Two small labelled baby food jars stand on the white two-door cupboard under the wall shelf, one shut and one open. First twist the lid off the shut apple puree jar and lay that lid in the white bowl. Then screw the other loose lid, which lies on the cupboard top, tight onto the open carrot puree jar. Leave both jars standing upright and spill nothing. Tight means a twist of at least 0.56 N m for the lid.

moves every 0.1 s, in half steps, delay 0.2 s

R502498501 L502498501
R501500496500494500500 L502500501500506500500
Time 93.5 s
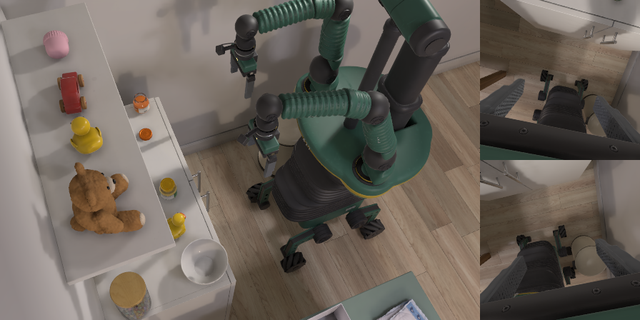C560 R523837522500600500460500592110e597767549 L536827441500600500460500592110e612773454

R497506489500486500496 L499504502500514500497
R491514476500474500500 L496510505500526500500
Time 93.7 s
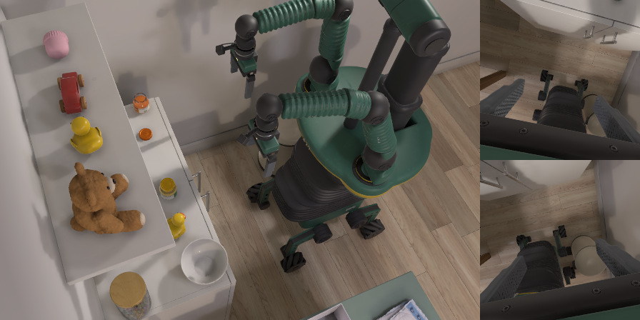C560 R523837522500600500459500591110e597767548 L536828441500600500462500592110e612773454

R487522462500460500497 L493516508500542500496
R482530450497448503500 L491522510500556500500
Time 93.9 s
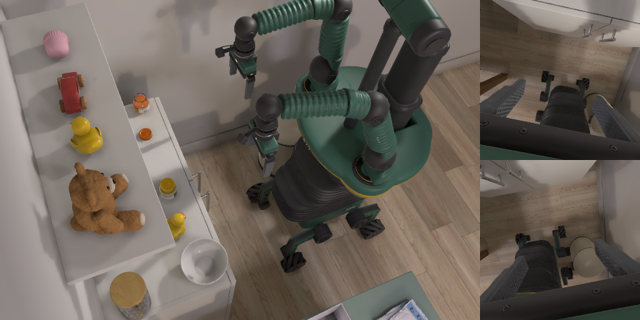C560 R522838519500600500451500587106e595767547 L536829441500600500470500595107e612773454

R478534443494438506497 L488526511500566500497
R475536440488434511500 L488528513500572500500
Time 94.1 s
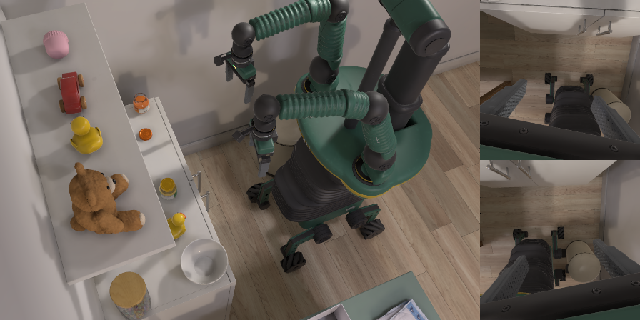C560 R520842514500600499436500577103e592768546 L534831442500600500489500599103e611773453

R476534438479436514497 L485528514499574502497
R478532438469438518500 L487528515499574502500
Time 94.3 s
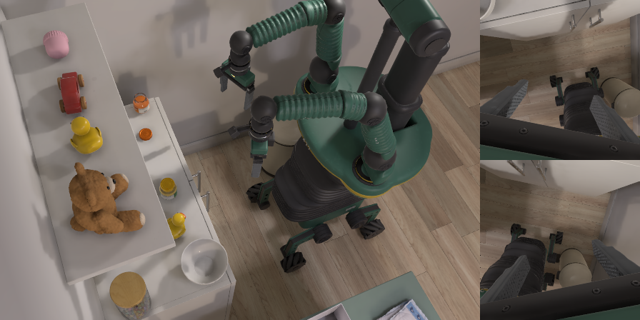C560 R517846508497600496419501559100e589768544 L533835444501600500516500599100e610774453

R479530439463442518497 L487528515500572500497
R481528440458444512500 L487528515500572500500
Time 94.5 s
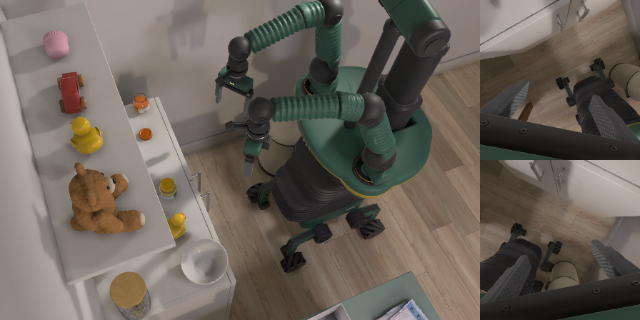C560 R515850501495599484408501539097e589768544 L531838445500600500542500591097e609774453

R481528440456444507500 L485530514500574500497
R483526440455444505500 L486530512500574500500
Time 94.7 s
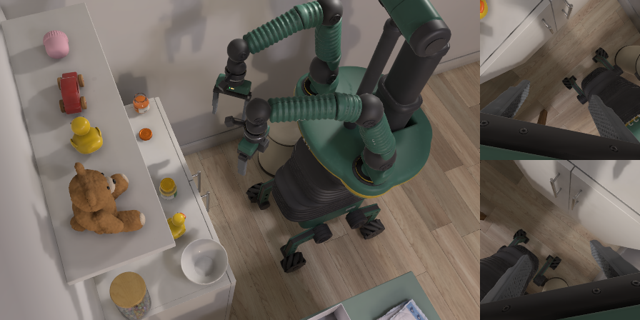C560 R513853495495595469402501518094e586769544 L530841447500600500564500577094e607775452

R485524441454444500495 L486530512500574500496
R489524442454444494500 L488528513500574500500
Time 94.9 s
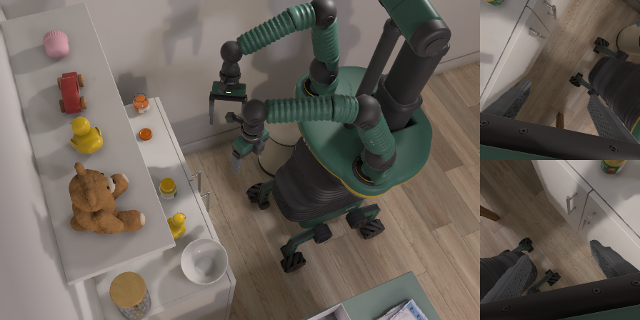C560 R511857488502589455400501497094e580771543 L528845448501600500583500556091e606776452

R490524444455446490497 L487528515500574500497
R491522449460448487500 L485530514502572501500
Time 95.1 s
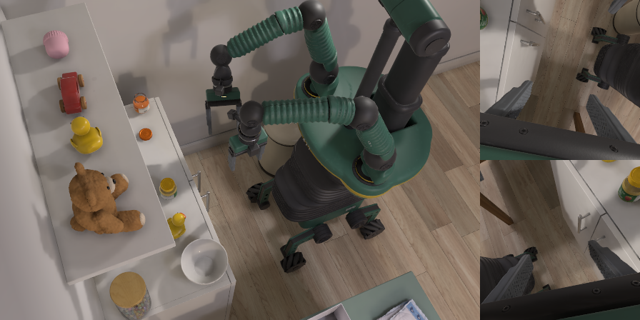C560 R509859482515581443403501477089e569775541 L526848449501600500595499532087e604777451

R494520454463450484500 L486530512502572501497
R496516459468456482500 L488528513499574502500
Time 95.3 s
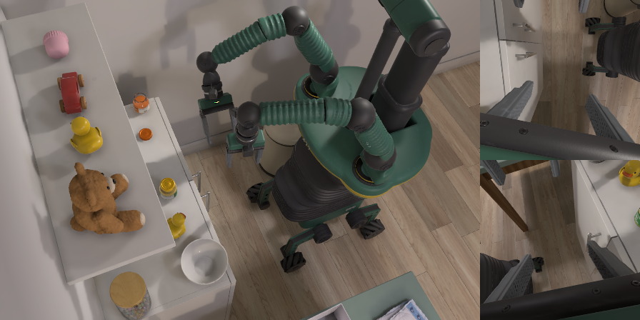C560 R508862477530571436409501458086e557782540 L524852451501600500600499506084e602778450

R496514465474462483500 L487528515499574502500
R500510475481470488500 L489526513500568500500
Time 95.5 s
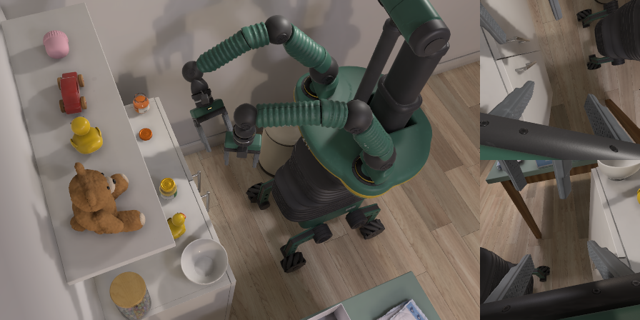C560 R507864472546561435418501443086e545792539 L523855452501600500598499479081e601779449

R501506484487480489497 L491522510500560500497
R503500490494490494497 L494516506502546501500
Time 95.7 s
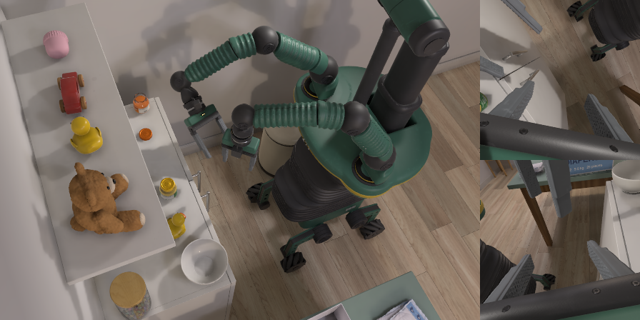C560 R507866469556554437425500433086e538802537 L521858454501600500589499454081e599780448

R503498497 L496510505502532501500
L499504502499518502500
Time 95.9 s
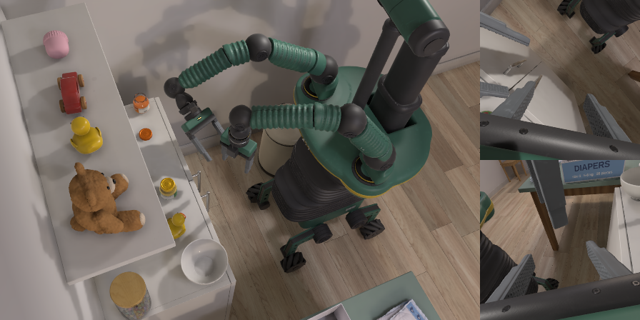C560 R507867468561550438429500430083e535807536 L520861455501600500579499439078e597782448

hold
hold
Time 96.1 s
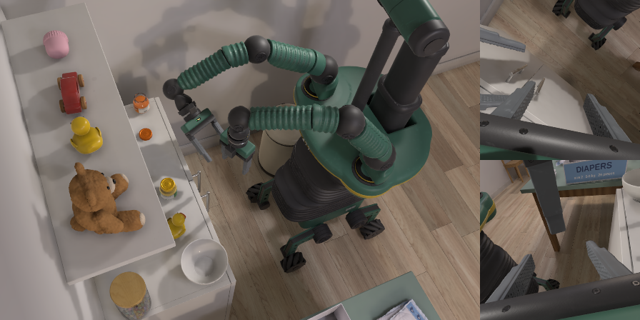C560 R507867468561550438429500430083e535807536 L519861455500600500574500433078e597782447

hold
hold
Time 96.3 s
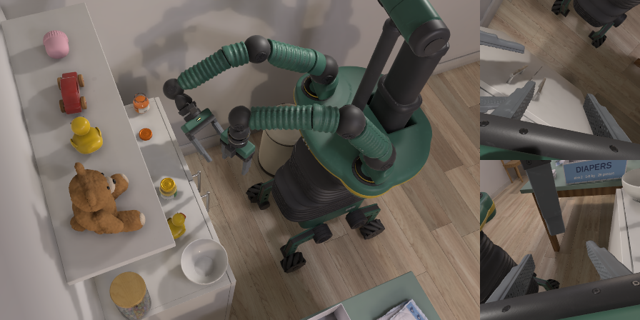C560 R507866468561550438428500430083e535807536 L519861455500600500574500433078e597782447

hold
R504494499 L506494500
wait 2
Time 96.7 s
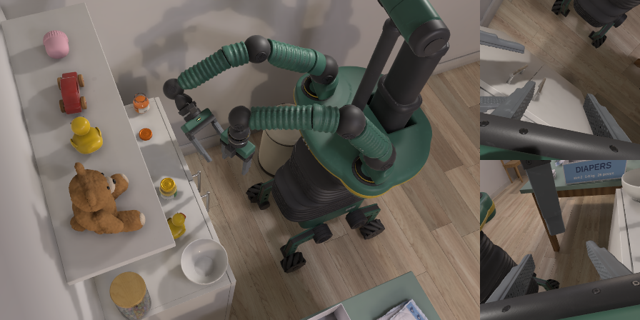C560 R507866468561550438428500430083e535806536 L520861455500600500574500433078e597782447

hold
hold
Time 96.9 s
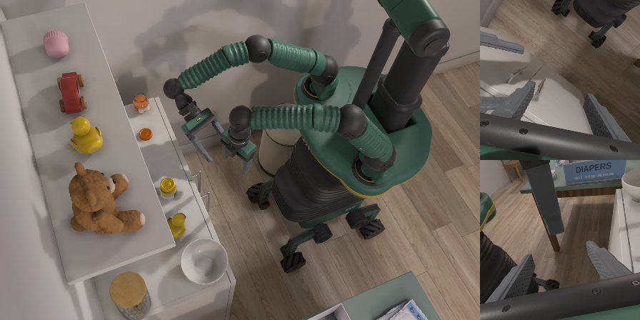C560 R507866468560550438428500430083e536806536 L520861455500600500574500433078e598781447

B503501498
B513504494
R503498499 B525509489
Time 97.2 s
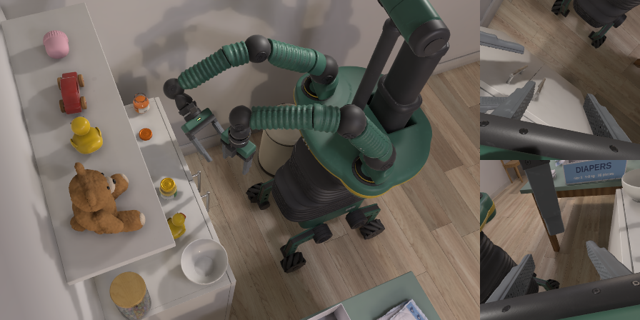C560 R507866468560550438428500430083e535806536 L520861455500600500574500433078e597781447

B536513484
B546515479
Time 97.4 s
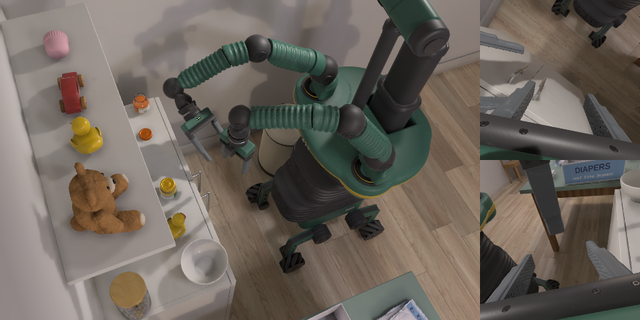C560 R504865468559550437428500431083e532806534 L517860455500600499573500432078e592781444

R501498496500500500500 B553517476
B558519474
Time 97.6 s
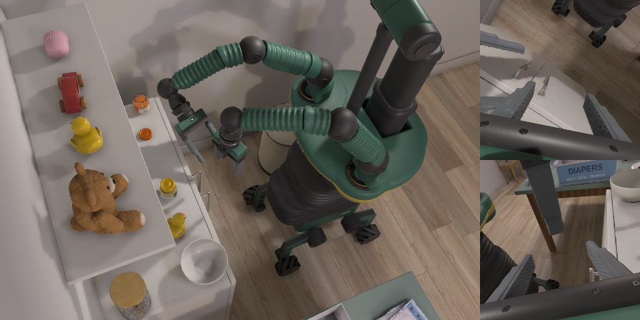C560 R496866465558550436426500433083e525806530 L508861451500600500571500430078e582782439

B559519473
B558518473
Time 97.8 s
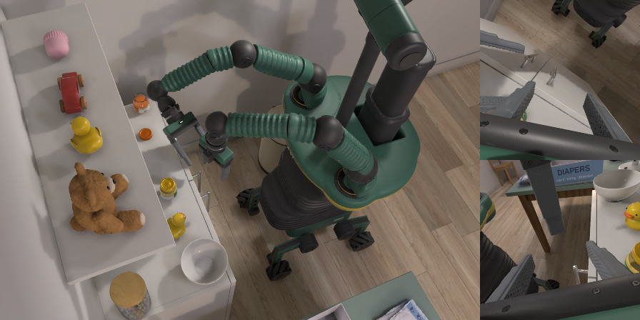C560 R485866461555550433423500436083e516806526 L496861447500600500569500427078e570782432

B554517475
B548515479
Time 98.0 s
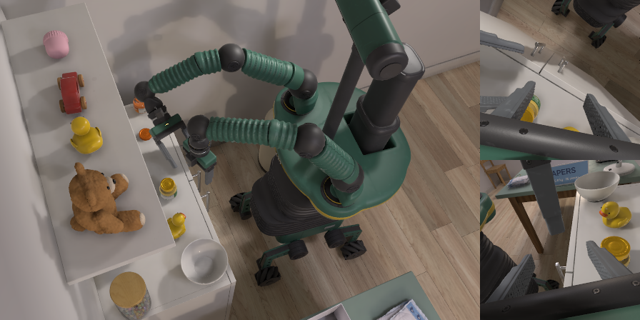C560 R472866458553550431420500439083e506806522 L483861444500600500566500424078e556782426

B538512483
B527509487
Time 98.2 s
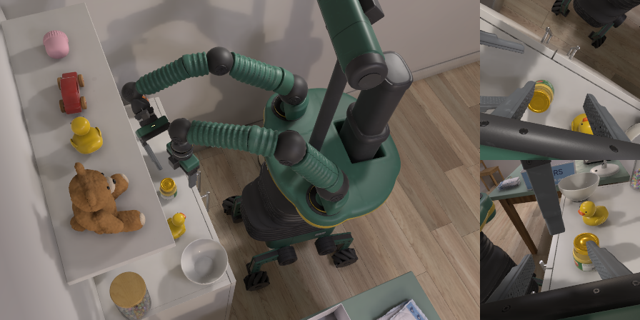C560 R461866456550550429418500442083e498806519 L472861441500600500563500422078e545781421

B515506493
hold
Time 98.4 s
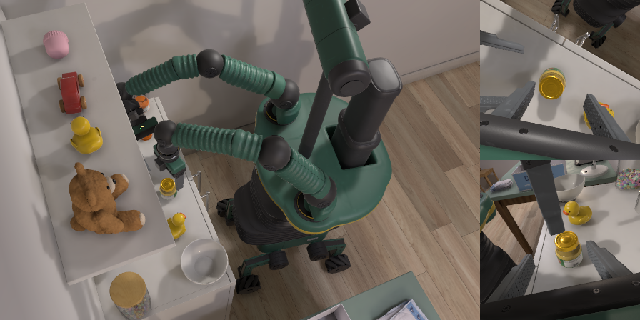C560 R453866455548550428417501444083e494806517 L464862440500600500561500421078e538781418

hold
hold
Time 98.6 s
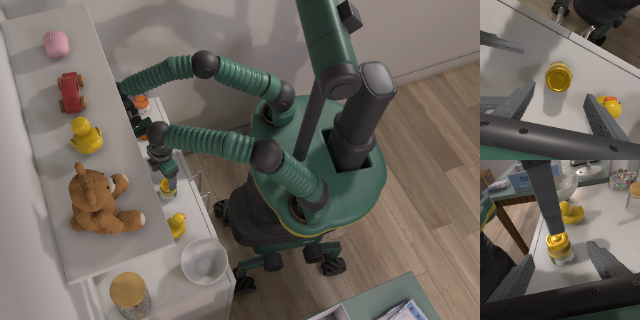C560 R451866455548550428417500445083e492806517 L461861439500600500560500420078e537781418

hold
hold
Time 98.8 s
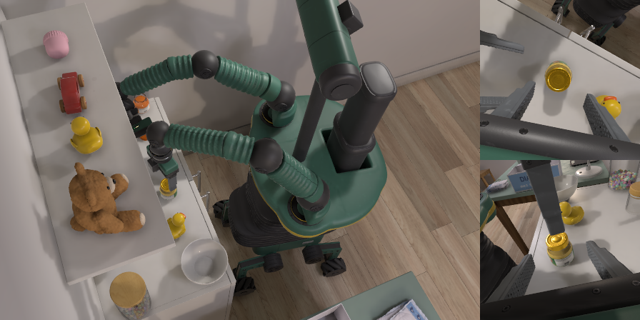C560 R452866455548550428417500445083e493806517 L462861440500600500560500420078e537781418

hold
hold
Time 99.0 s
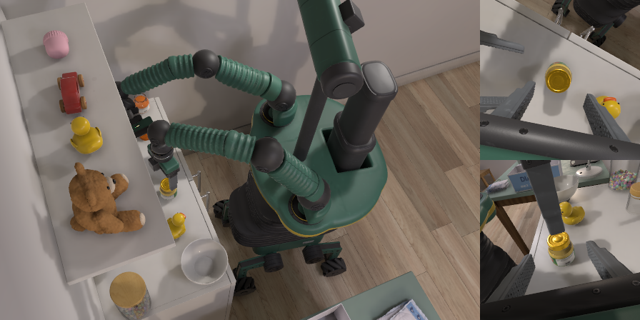C560 R452866455548550428417500445083e493806517 L462861440500600500560500420078e537781418

hold
hold
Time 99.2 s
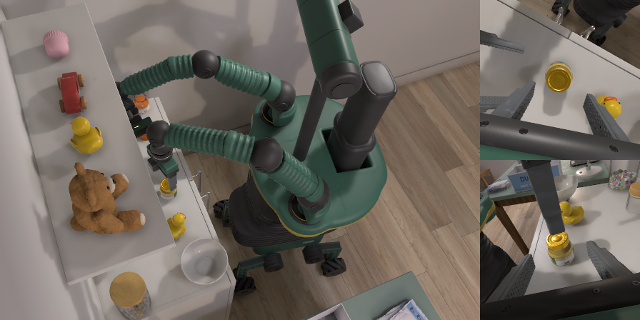C560 R452866455548550428417500445083e493806517 L462861440500600500560500420078e537781418

R507508493
R514522486 L502500500500500500497
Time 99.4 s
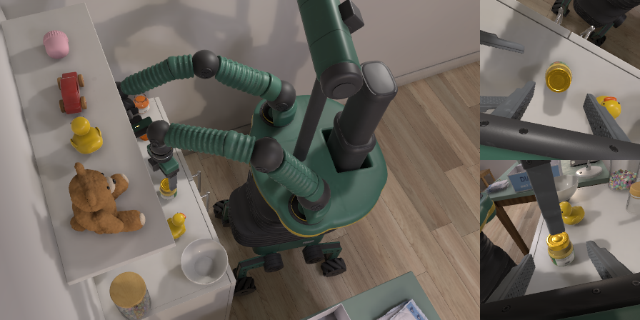C560 R452866455548550428417500445083e493806517 L462861440500600500560500420078e537781418

R523540477 L504510500
R530552467500500500497 L504522502500500500496
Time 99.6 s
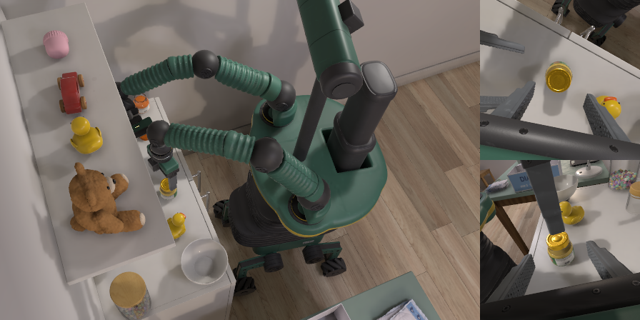C560 R452868454548550428417500445083e493806516 L462861440500600500560500420078e537782418

R535560456 L504536504
R538560450502500500497 L503546506502500500496
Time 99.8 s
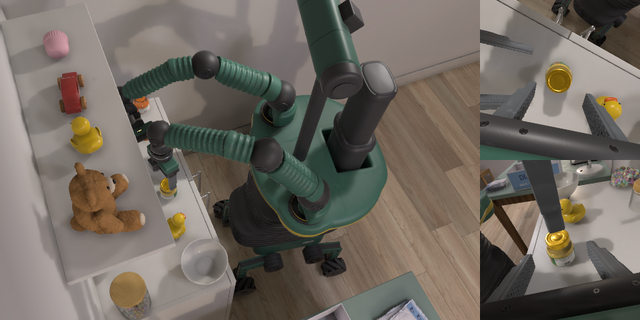C560 R455873452548550428417500445082e492806515 L462863440500600500560500420071e536782418

R536550454 L504548504
R531534459 L504544502
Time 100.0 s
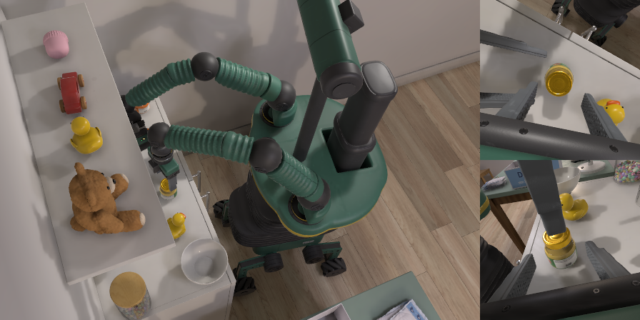C560 R459879447548549428417500445077e492807513 L462867441500600500560500420067e535783418

R522520470 L504530502
R514510482 L502516500
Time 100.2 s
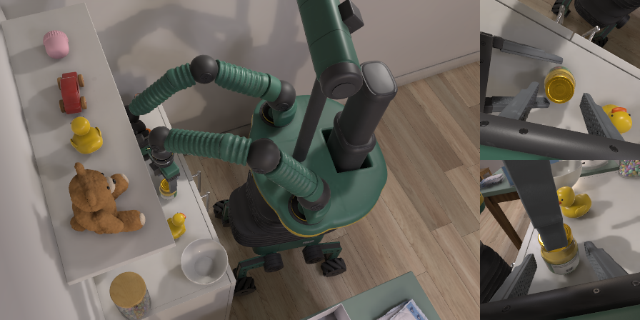C560 R462885442548550428417501445077e492808511 L462873441500600500560500420067e534783417

R507502493
L502500500
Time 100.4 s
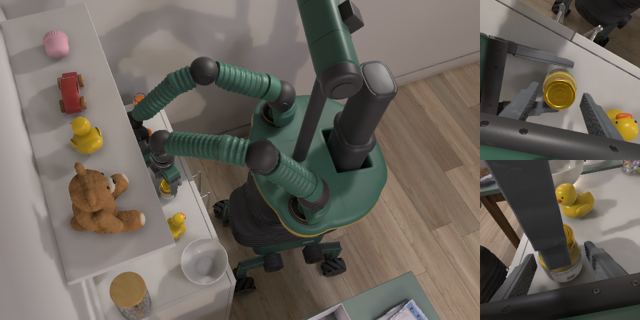C560 R464887439548550428417501445077e492808510 L462876441500600501560500420067e533784417

hold
R502496500500500502460 L502496500500500500460
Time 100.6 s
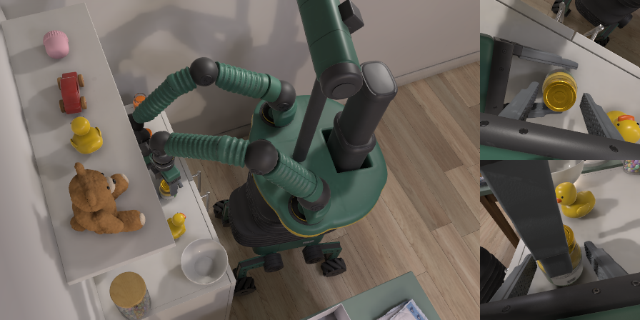C560 R464887438548550428417501445077e492808510 L462877441500600501560500420067e533784417

R502498500500500500460 L502496498500500500460
R502498500500500500460 L502498498500500500460
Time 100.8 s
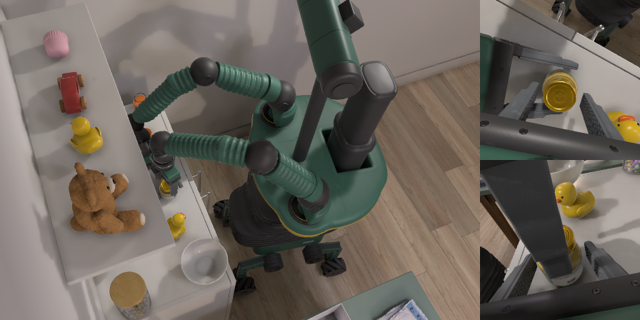C560 R464887439548550428417500445074e492807510 L462876441500600500560500420066e533784417

R502498500500500500460 L502498500500500502460
R502496500500500500490 L502498500500500502490
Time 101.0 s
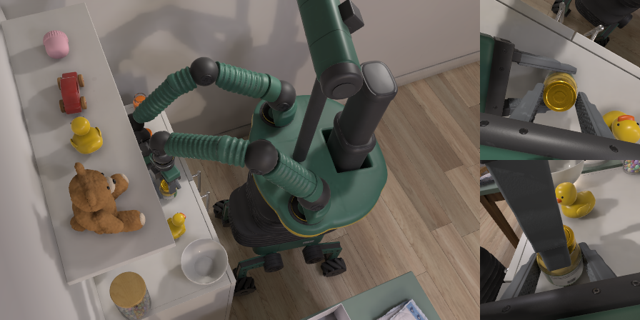C560 R464887438548550428417500445058e492808510 L462876441500600501560500420049e533784417

R502496500500500500490 L502498500500500500490
R502496500500500500490 L500498498500500500490
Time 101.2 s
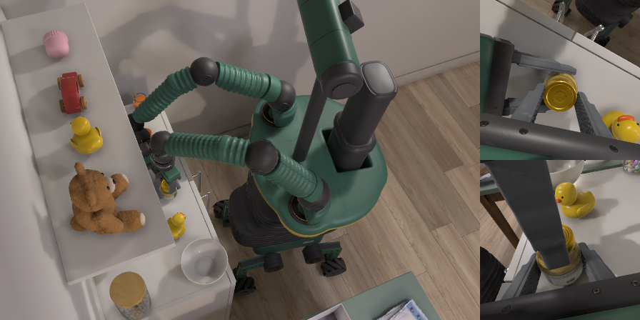C560 R464887438548550428417500445058e492808510 L463876441500600500560500420049e534784417

hold
hold
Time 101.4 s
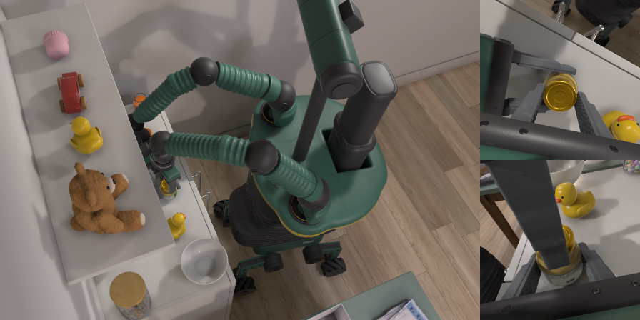C560 R464887438548550428417500445058e492808510 L462876441500600500560500420049e533784418

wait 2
L502498500500480500500
L502498500500456500500
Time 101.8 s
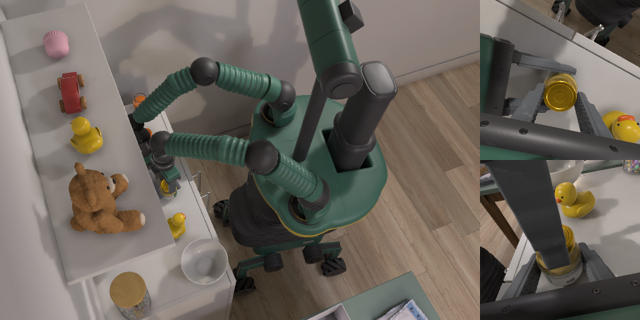C560 R464887438548550428417500445058e492808510 L462876441500600500560500420049e533784417

L500496498500426500500
L500496498500402500500
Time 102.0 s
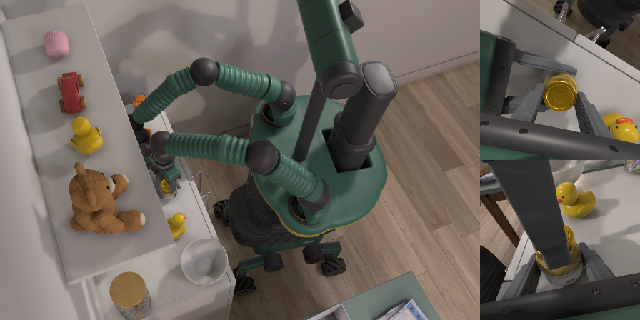C560 R464887439549550429418500443058e492808510 L463876441500600500570500429049e534784418

L502496498500392502500
L502496500498390502500
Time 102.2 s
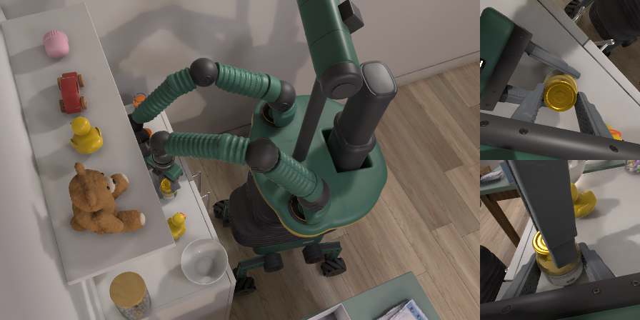C560 R464887438549550428417501444058e492808510 L462876441500600501590500457049e534783420

L502496500498392500500
L500496498500392500500
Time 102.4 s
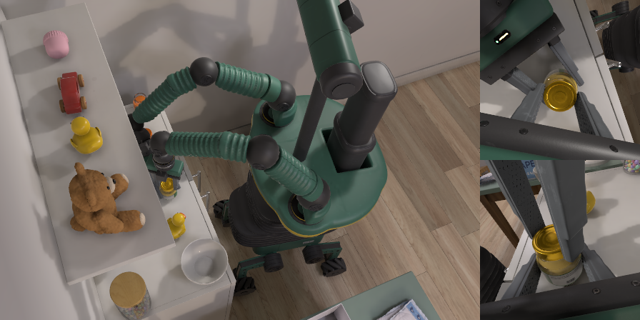C560 R464887439548550428417500445058e492808510 L463876441500600500600500495049e535783422

R502498500 L500496498500392500500
L502496498500392500500
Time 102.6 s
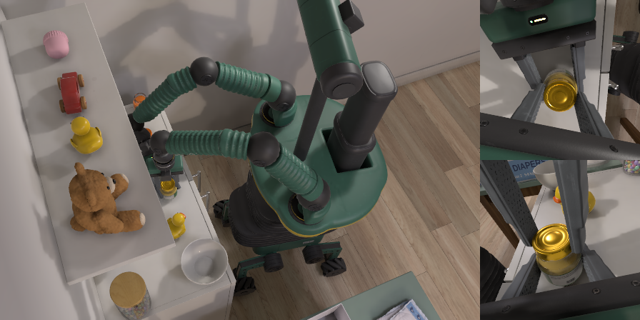C560 R464887439548550428417500445058e492808510 L462876441500600500594500534049e535783424

L502496498498392502500
L502496498498392502500
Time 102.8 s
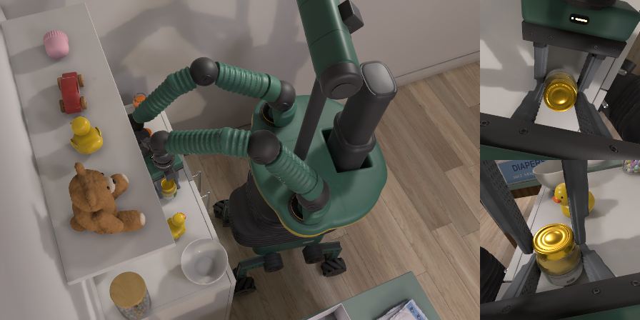C560 R464887438548550428417500445058e492808510 L462876441500600500574499568049e535783426

L502496498500392500500
L500496498500392500500
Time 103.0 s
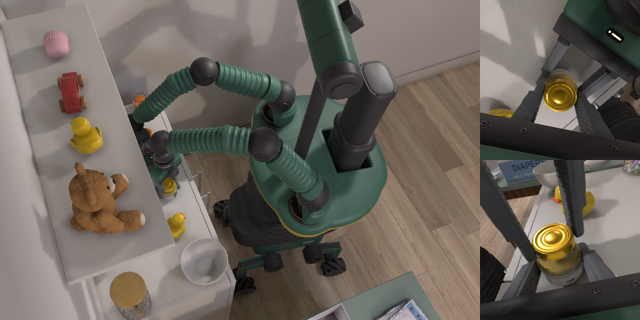C560 R464887438548550428417500445058e492808511 L463876441500600500542500591049e536782428

L500496498498392500500
L502496498498392500500
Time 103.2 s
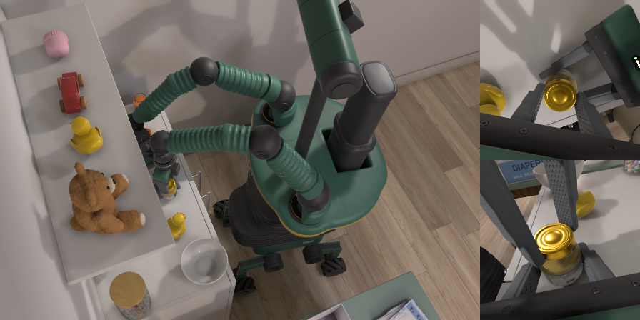C560 R464887438548550428417500445058e492808510 L462876441500600500504499600049e536782429

L502496498498392502500
L502496498498392502500
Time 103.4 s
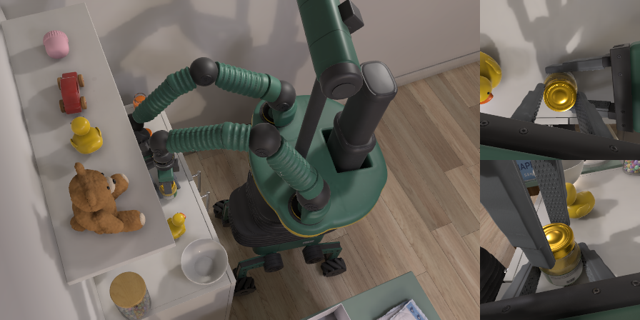C560 R464887438548550428417501445058e492808510 L462876441501600500465500594049e536782431

L502496498500390500500e499504510
L502496498500392500500e496502502
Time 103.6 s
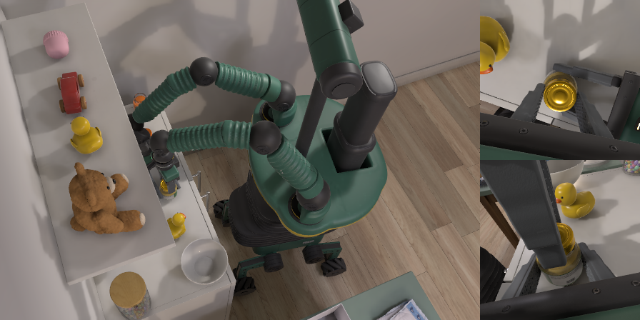C560 R464887438548550428417500445058e492808511 L463876441500600500432500573049e537782433

L500496498500392500500
L502496498498392500500e496502498
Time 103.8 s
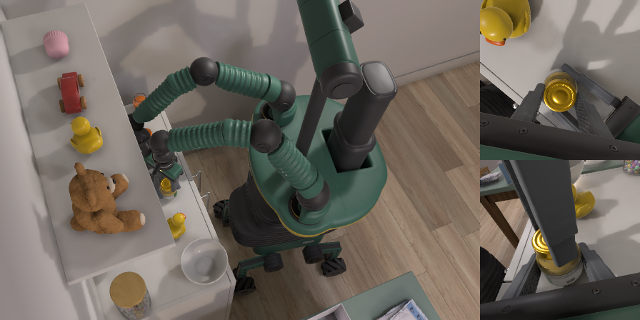C560 R464887439548550428417501445058e492808510 L463876442500600500409500541049e537782433

L502496498498392500500
L502496498500392500500e496502498
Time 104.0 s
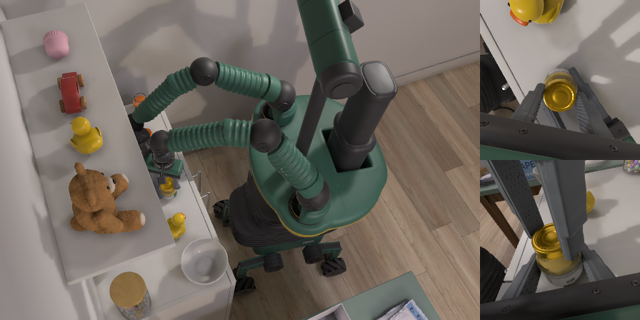C560 R464887439548550428417501445058e492808510 L462876442500600500400500503049e537782434

L502496498500392500500
L502494498500398500500e498502502
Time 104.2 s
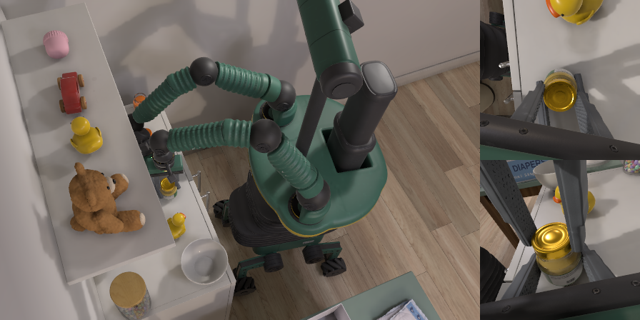C560 R464887439548550428417501445058e492808510 L462876442500600500407501464049e537782434

L502490498498434500500
L502488498
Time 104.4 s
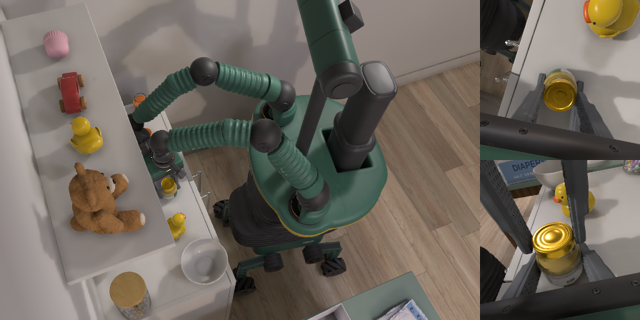C560 R464887439548550428417501445058e492808510 L462876441500600501427501432049e537782434

hold
hold
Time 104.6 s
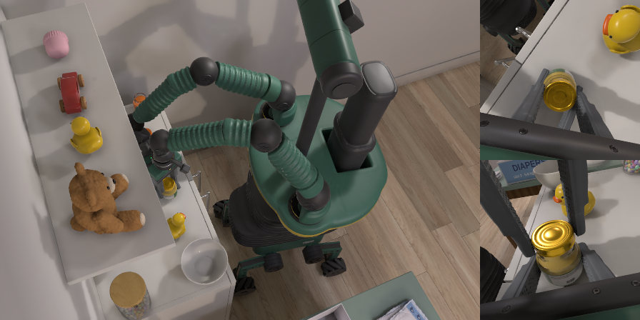C560 R464887439548550428417500445058e492808510 L462875441501600500434500424049e537782434

hold
R502496500500500500524 L502490498
L502480496500502500500
